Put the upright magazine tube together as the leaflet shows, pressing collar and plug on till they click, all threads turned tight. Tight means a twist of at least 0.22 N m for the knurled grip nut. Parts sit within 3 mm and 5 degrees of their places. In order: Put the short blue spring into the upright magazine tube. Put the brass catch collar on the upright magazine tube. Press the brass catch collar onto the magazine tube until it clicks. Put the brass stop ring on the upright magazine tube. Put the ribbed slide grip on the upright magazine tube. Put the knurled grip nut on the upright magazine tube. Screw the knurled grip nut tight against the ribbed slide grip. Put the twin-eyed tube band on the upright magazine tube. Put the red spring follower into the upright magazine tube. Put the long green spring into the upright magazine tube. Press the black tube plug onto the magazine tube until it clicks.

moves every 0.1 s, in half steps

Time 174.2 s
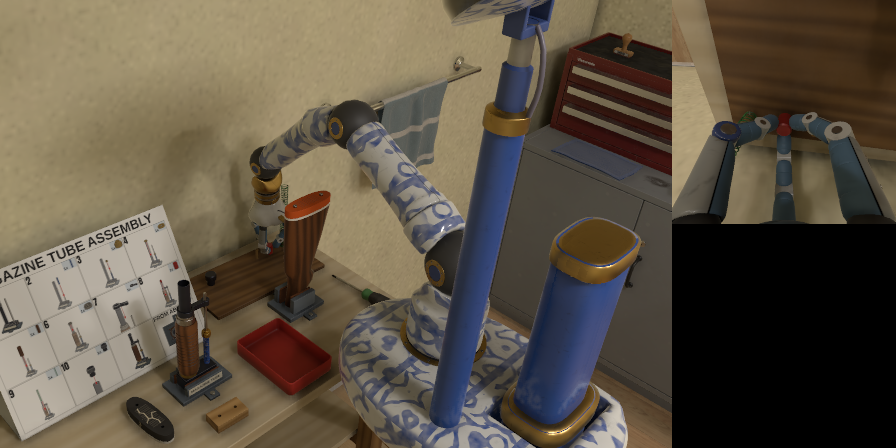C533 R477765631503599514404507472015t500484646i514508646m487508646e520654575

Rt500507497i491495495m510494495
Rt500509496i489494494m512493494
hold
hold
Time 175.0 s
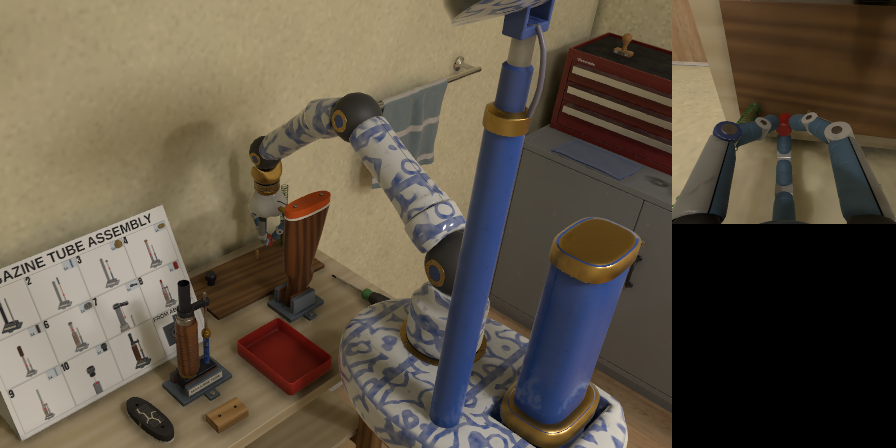C533 R477756630503599514404507472014t500485646i513507645m488507646e521648572

R483404457i491495496m509494495
R479404448
R476408442t500506497i492495496
R475412435m508495496
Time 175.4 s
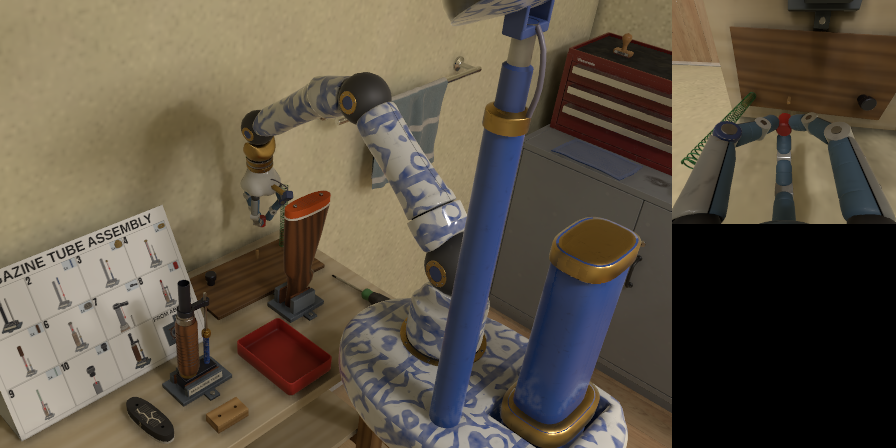C533 R473736619503599514404507472014t500485646i513507646m487507646e523635563

R475418429i492496496
R474422425
R472428421
R471432416499502501500
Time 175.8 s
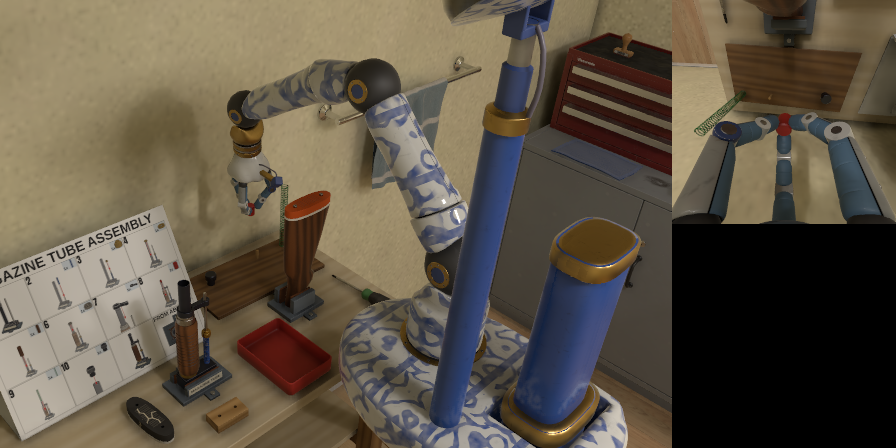C533 R467720604503599514404507472014t500485646i513507646m487507646e525624552

R472436412
R474440411499500499500
R472446407
R471452405
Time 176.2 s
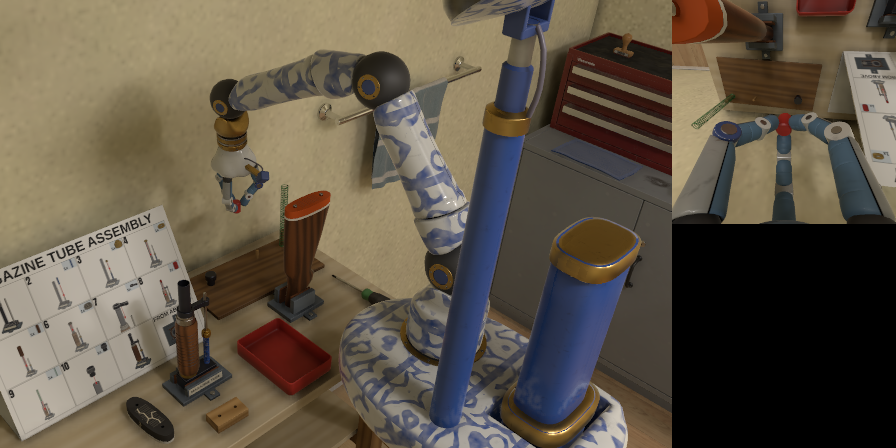C533 R462707585503599514404507472014t500485646i513507646m487507646e528618541

R471456402
R474460399499502499500
R474466397
R474472397
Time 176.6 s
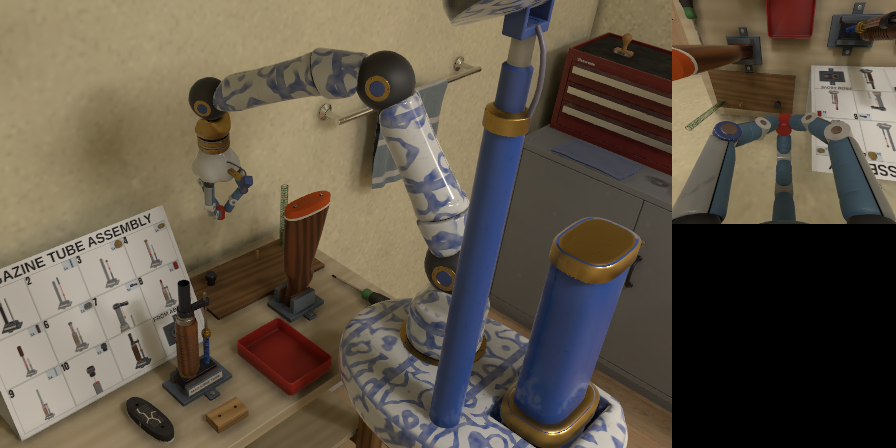C533 R456699564504599514404508473014t500485646i513507646m487507646e528614532

R472478395
R474484394
R472490392
R475494392
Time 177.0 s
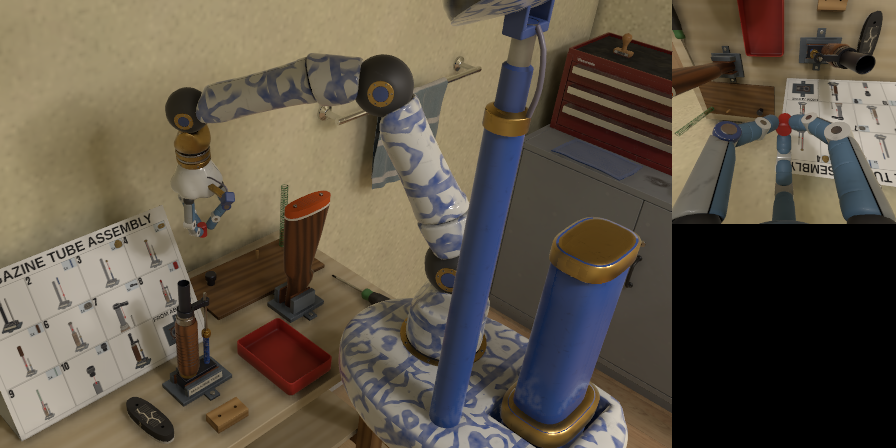C533 R450695541504599514404508473014t500485646i513507646m487507646e526614525

R478502398
R481508407
R483514426
R489516449
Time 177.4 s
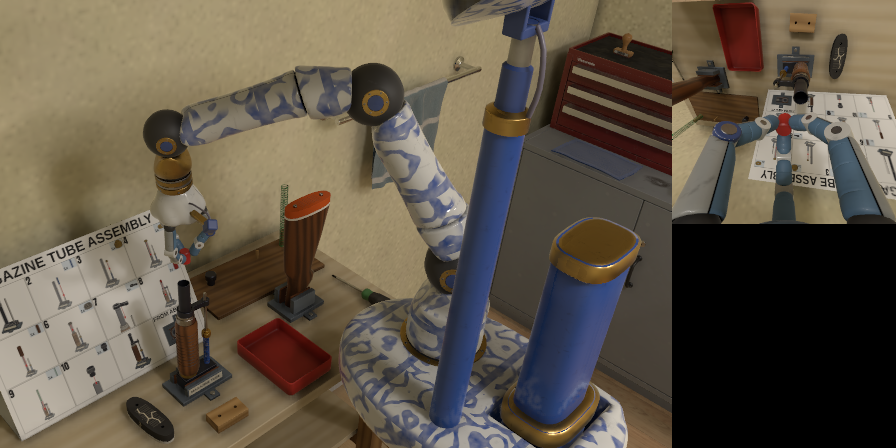C533 R446696523504599514404508473014t500485646i513507646m487507646e522615520

R494510475
R500502492499500501500
hold
hold
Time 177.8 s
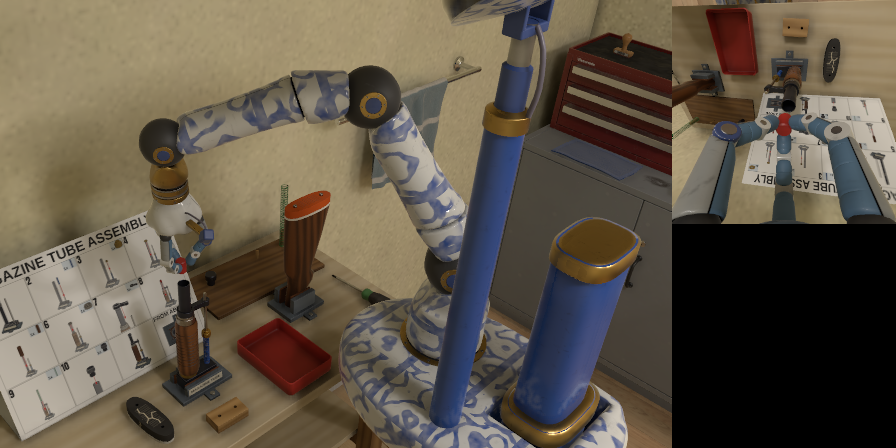C533 R446697518504599514404507473014t500485646i513507646m487507646e522615519

hold
R500504500497500500500
R501506499496500499500
R503506497494500500500
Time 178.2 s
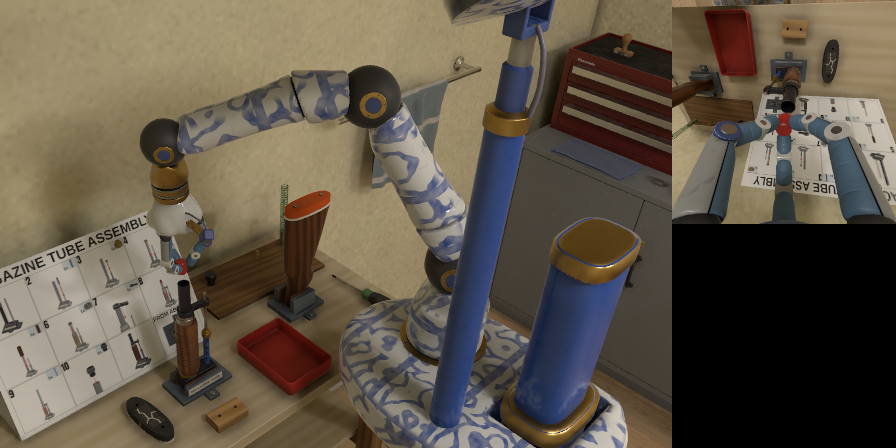C533 R446698518504599512404507473014t500485646i513507646m487507646e521616519

R504506496
R504508496496500499500
R503508497494500500500
R501508499494500500500
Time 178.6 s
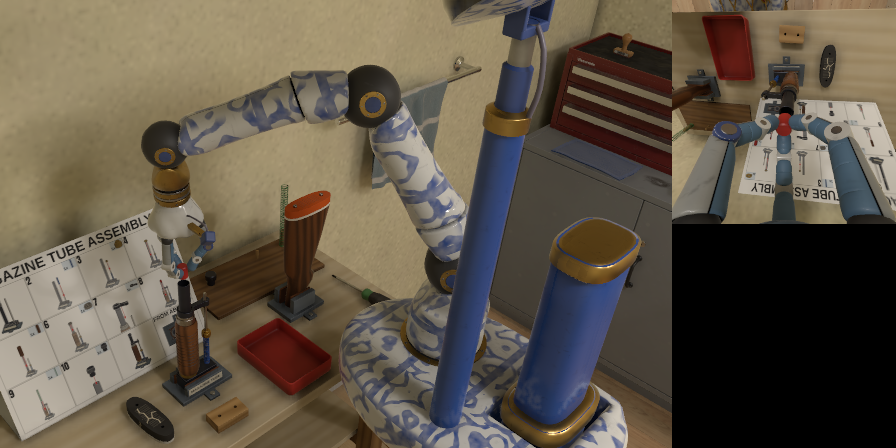C533 R446700517504600509404506473014t500485646i513507646m487507646e522616520

R503506500
R501508499497500500500
R501510499
R500508500
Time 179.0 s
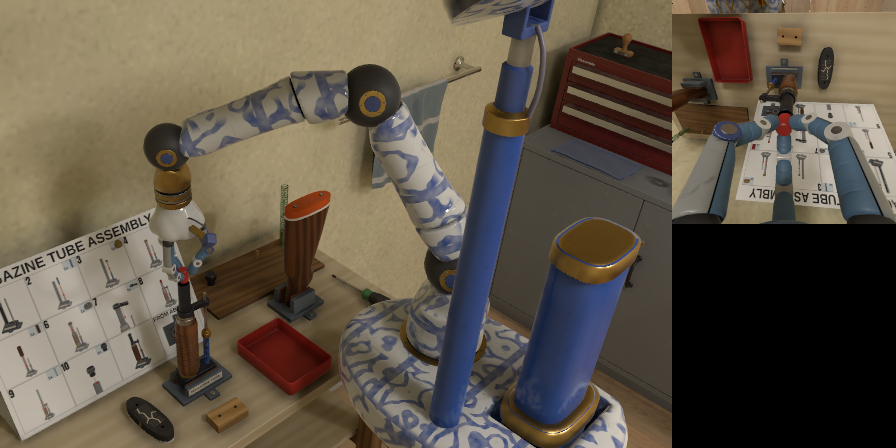C533 R447702517504600507404506473014t500485646i513507646m487507646e522616520

R499506501
R497506503
R499506504
R500506503
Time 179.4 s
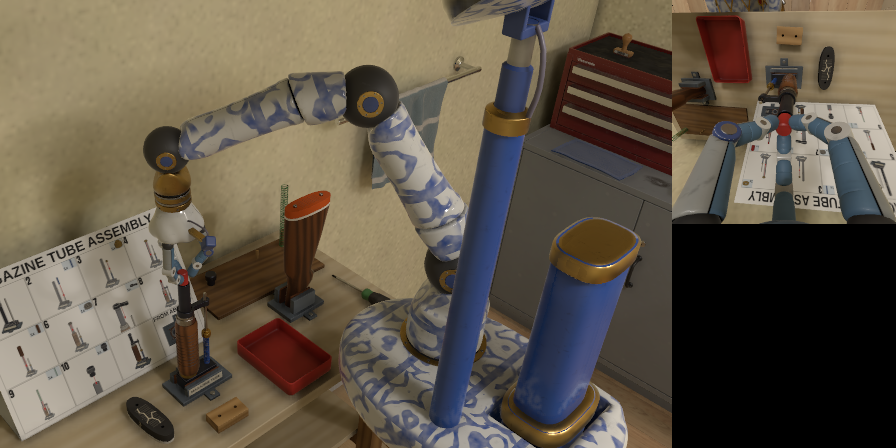C533 R446703518504600507404506473014t500485646i513507646m487507646e521616521

R501508499
R500510500i492495495m507495496
R499498501
hold
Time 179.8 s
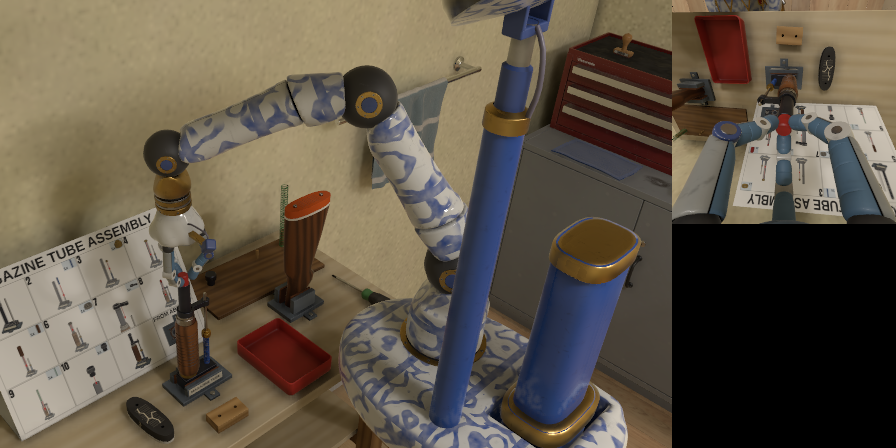C533 R446704517504600507404506473014t500485646i513507645m487507646e521616521

hold
hold
hold
Rt500508497m508495496
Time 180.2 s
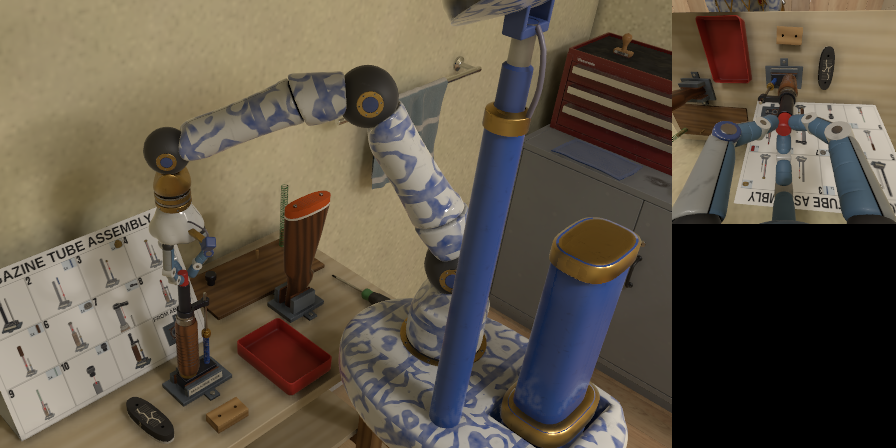C533 R446703517504600507404506473014t500485646i513507645m487507646e521616521

Rt500510495i489494494m511493494
R500502500
R501506499501502499500t500509496
R501508499
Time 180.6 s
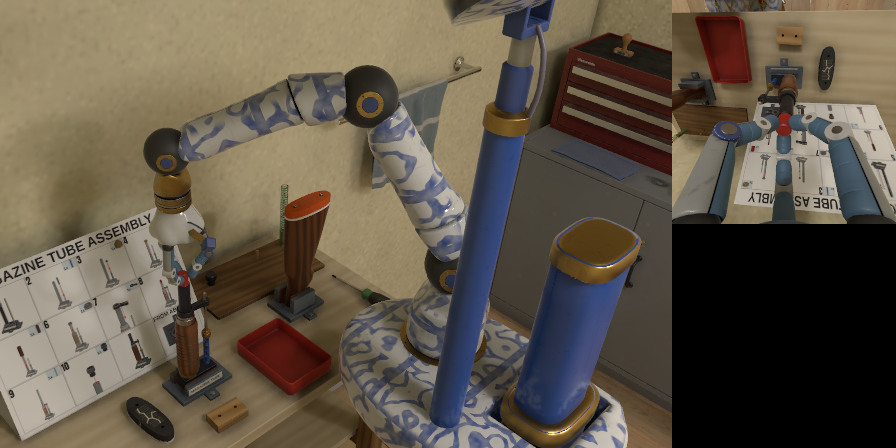C533 R446704517504600507404506473013t500485645i513507645m487507646e520616521

R500510500500500500500
R501508501
R501506501t500505498i494496497m506496497
R500504500t500501500i499499500m501499500
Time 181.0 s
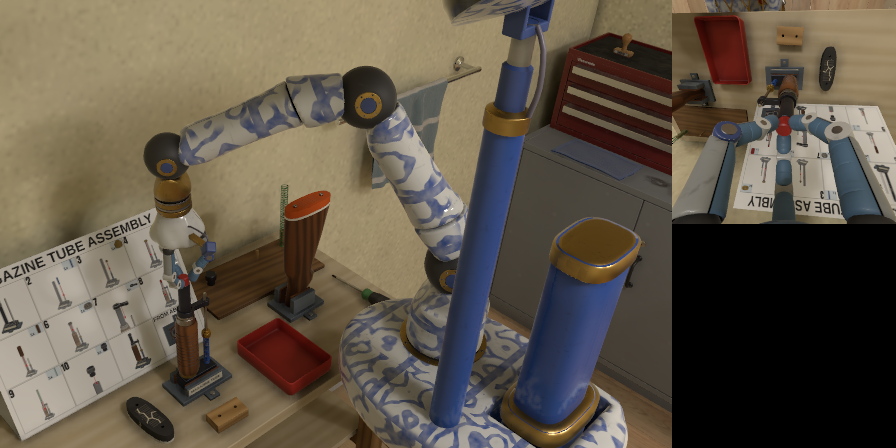C533 R446706517504600507404506473013t500485646i513507645m487507646e520617521

Rt500499500i501500500m499500500
Rt500499500i501501500m499501500
Rt500498499i501501499m498501499
Rt500498499i502501499
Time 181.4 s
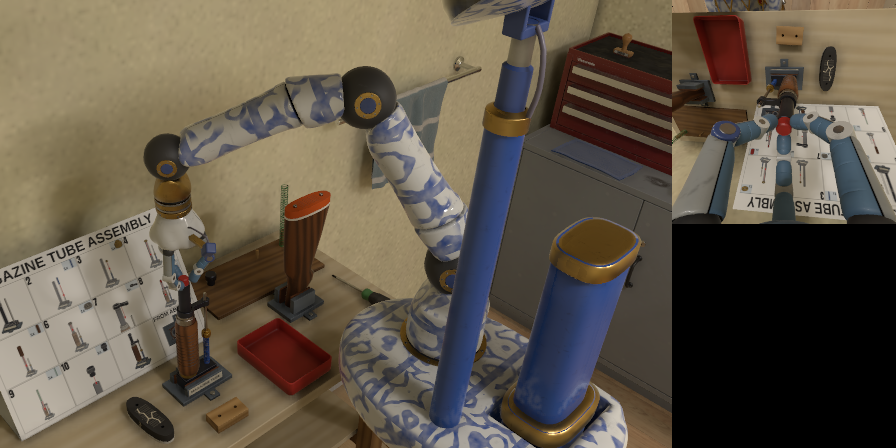C533 R446706517504600507404506473018t500483646i515508646m486508646e520617521

Rt500496500i503502500m497502500
Rm496502500
Rt500497501i503502501m496502501
hold
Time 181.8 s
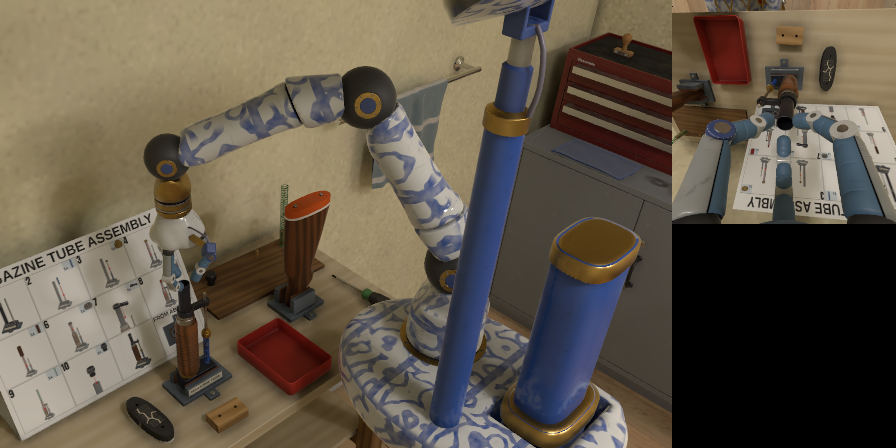C533 R446706517504600507404506473025t500479646i518510645m482510646e520617521

Rt500498500i502501501m498501500
Rm499501500
Rt500499500
hold
hold
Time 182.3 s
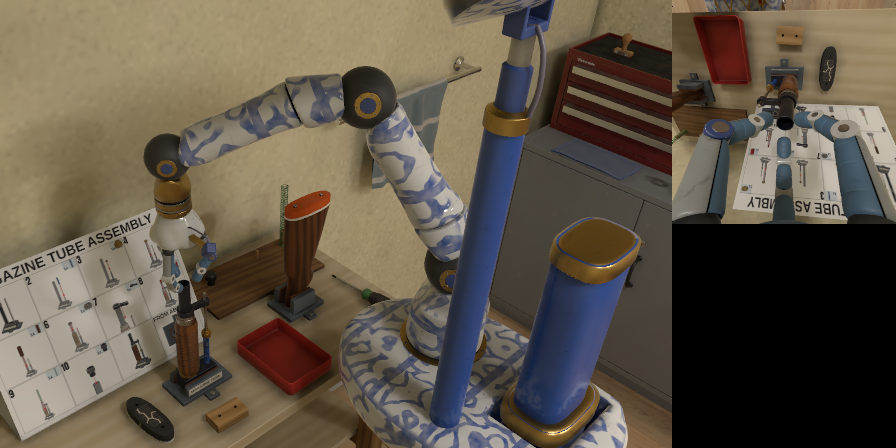C533 R446706517504600507404506473029t500477646i519511646m481511646e520617521

R501478507
R506458520
R515452547
R525458574
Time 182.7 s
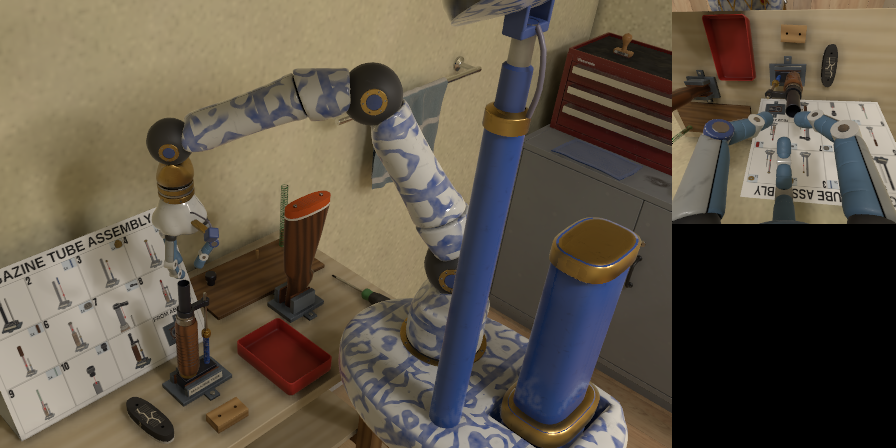C533 R448699522504600507404506473029t500477646i519511646m481511646e523615522

R531470594499502501500
R535482603499506501500
R535492606499518501500
R535500606499526501500
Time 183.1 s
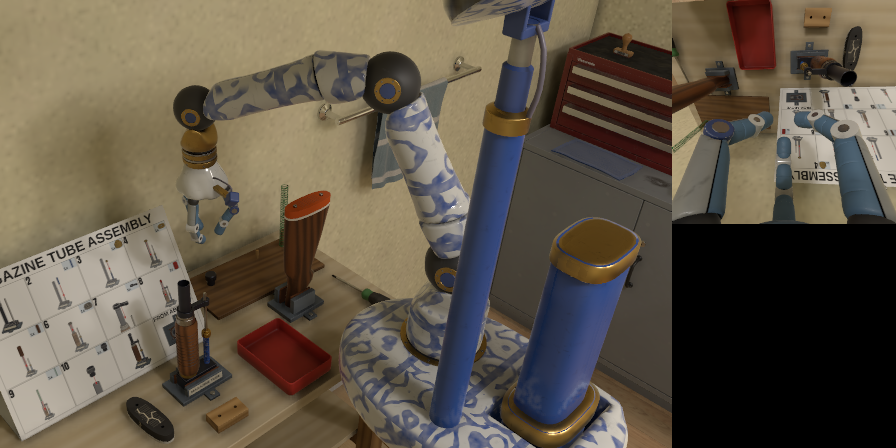C533 R454695543503600505402504479029t500477646i519511646m481511646e530612527

R535504606500530503500
R535508606501532501500
R535512606501534501500
R533514605500532503500
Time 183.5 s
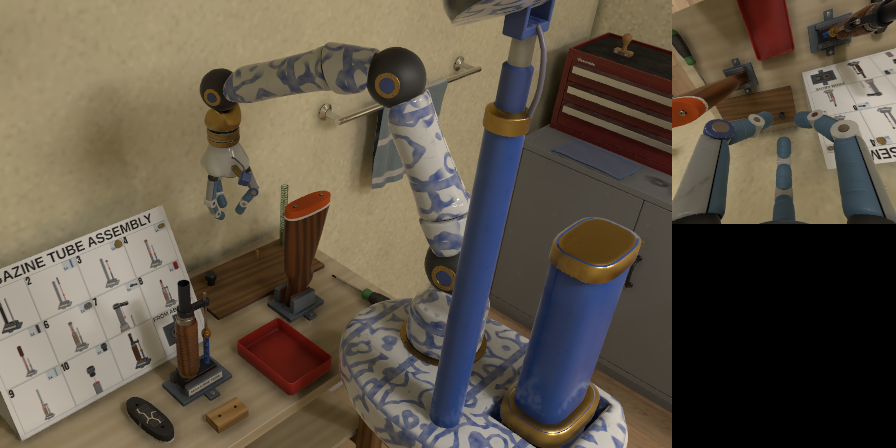C533 R462697565503600504400503502029t500477646i519511646m481511646e532612533

R533516605500532503500
R535518603500532503500
R533520605501532501500
R535522603499532501500
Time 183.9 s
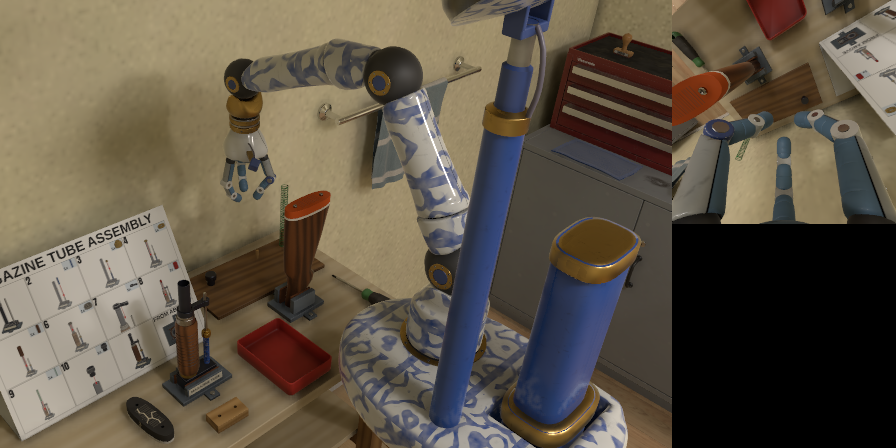C533 R469701587502600503403501525029t500477646i519511646m481511646e532615541

R535524603499532501500
R535524603501532501500
R533526602501532501500
R533528602500532503500
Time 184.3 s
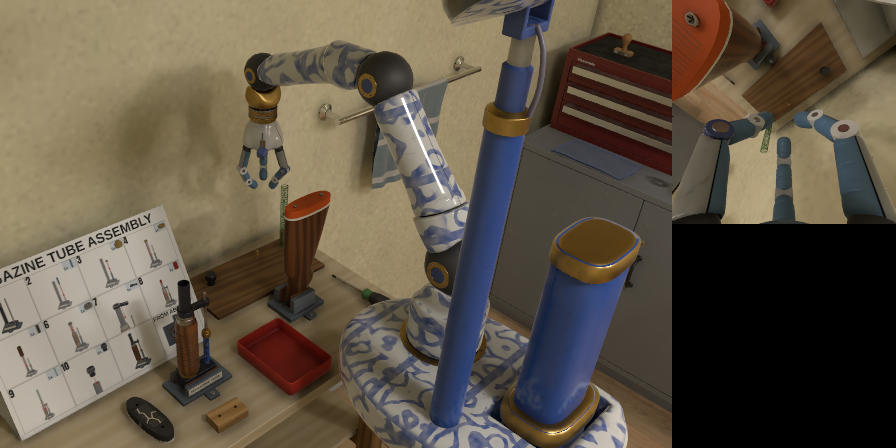C533 R476706609502600501412501547029t500477646i519511646m481511646e529622552

R533530602500532503500
R533532599500530503500
R531532594500524500500
R528532585500518500500
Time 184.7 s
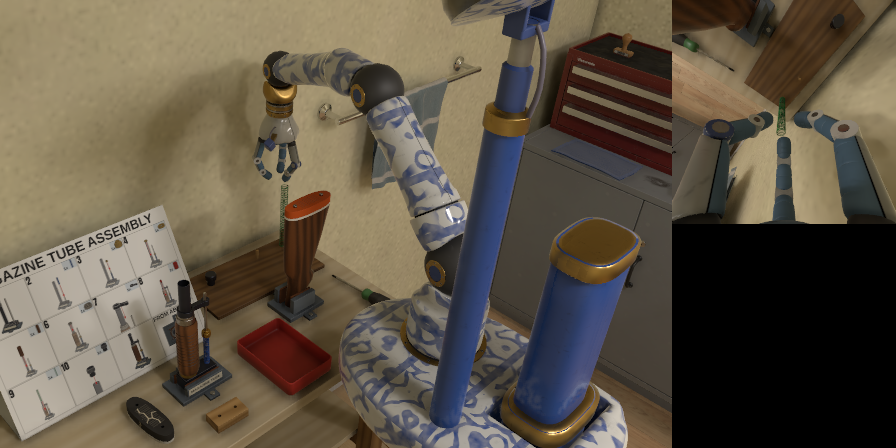C533 R482712627500600500423500563029t500477646i519511646m481511646e528633565

R521528567501510501500
R515522547
R508512523
hold
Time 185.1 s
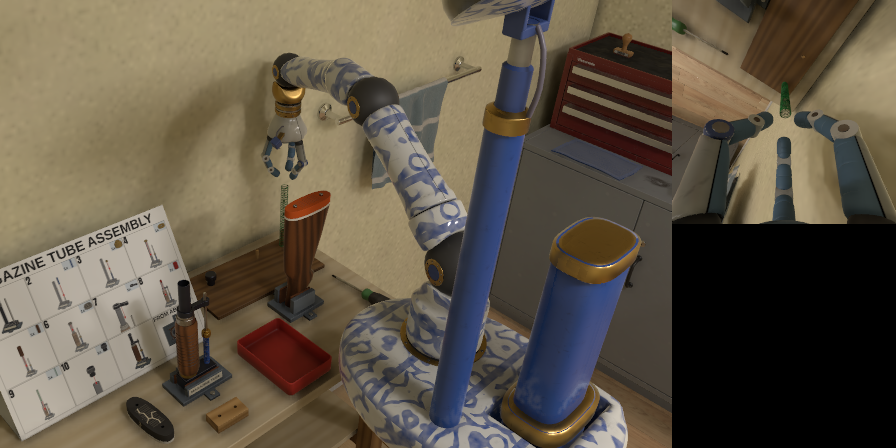C533 R486717640500600500427500568029t500477646i519511646m481511646e528641572

R500500500
hold
R500502500
R497518497
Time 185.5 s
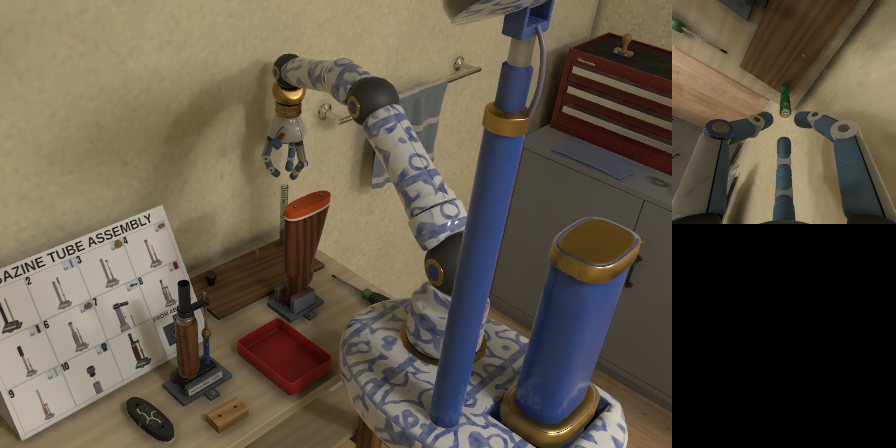C533 R486718640500600500427500568029t500477646i519511646m481511646e528641572

R496536496
R496544499
R500538500
R500528500
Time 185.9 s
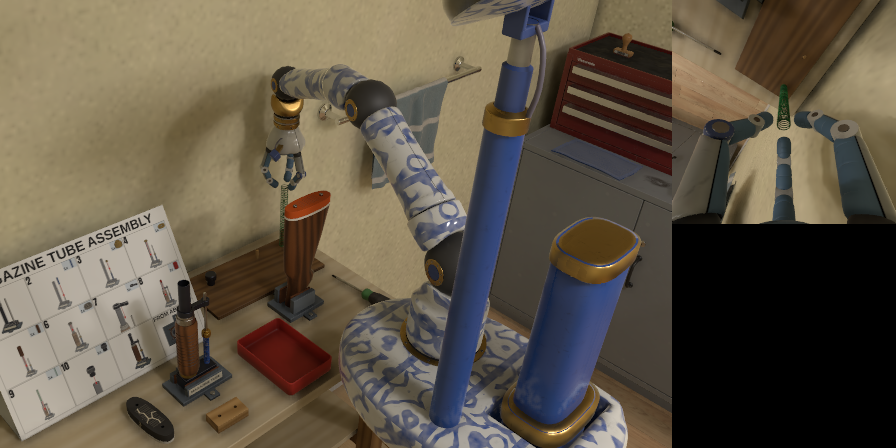C533 R485725640500600500427500568029t500477646i519511646m481511646e527643573

R500518500
hold
hold
hold
Rt500505500i496498500m504498500
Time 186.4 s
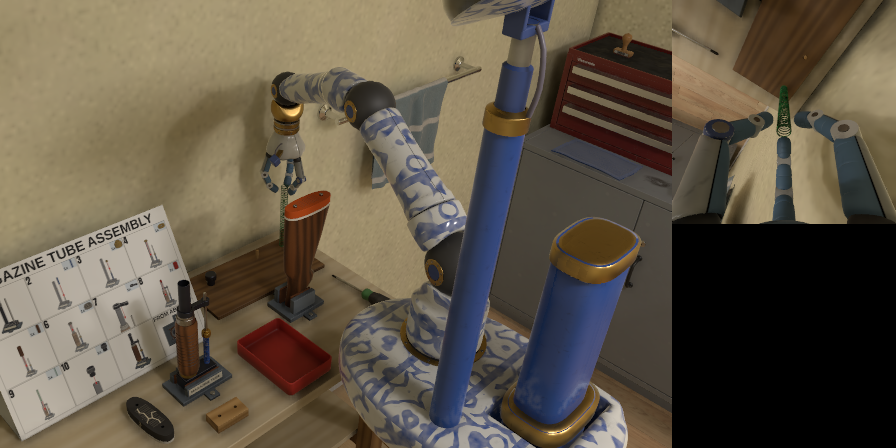C533 R485728640500600500427500568029t500477646i519511646m481511646e527644573

R500500500t500510500i491495500m509495500
Rt500504499i494497498m506496498
Rt500501500i499500500m501499500
Rt500503499i496498498m504498498
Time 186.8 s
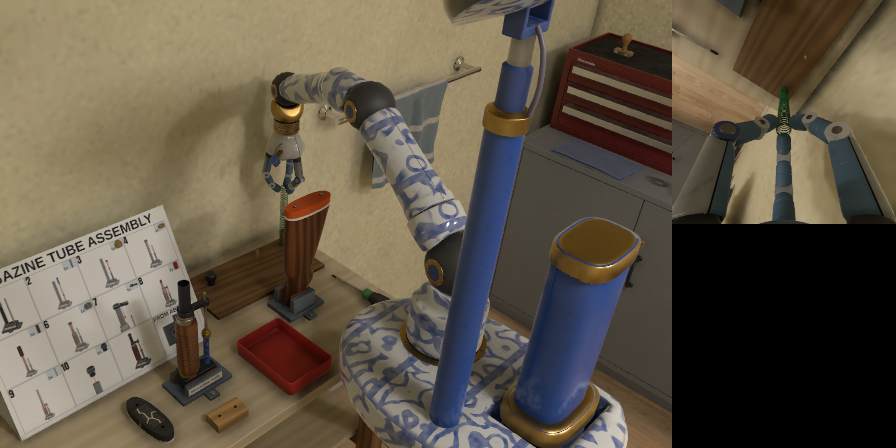C533 R485728640500600500427500568017t500483646i514508646m486508646e527644573

Rt500512495i486492493m514492493
Rt500519490i477487485m523487485
Rt500520489i475486483m525486483
Ri476486483m524487483
